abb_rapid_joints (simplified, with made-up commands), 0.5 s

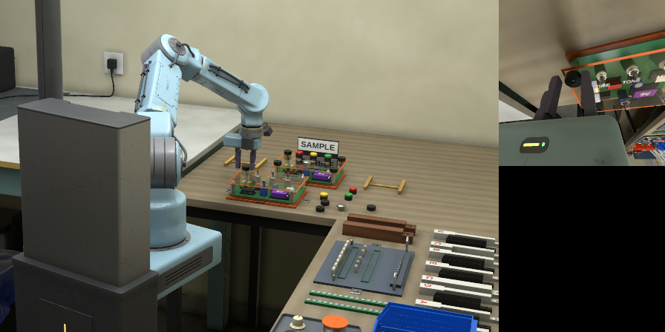R joints -38 62 -52 85 34 70 121, 645 99 64, 0 0 -100, 22 -98 0, 32. Torso joints 578. Base. Camera -1336 -1071 775, 82 49 -30, 52 -85 4
MoveAbsJ [-38.0,62.0,-51.7,84.9,34.0,69.9,121.1], v10, fine, tool0;
g_MoveTo 31.5;
Set_torso [578.2];
Set_base [0.0,0.0,0.0];

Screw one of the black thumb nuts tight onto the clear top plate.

MoveAbsJ [-37.9,60.5,-52.3,84.5,32.0,71.8,121.1], v20, fine, tool0;
Set_base [0.1,0.0,0.0];
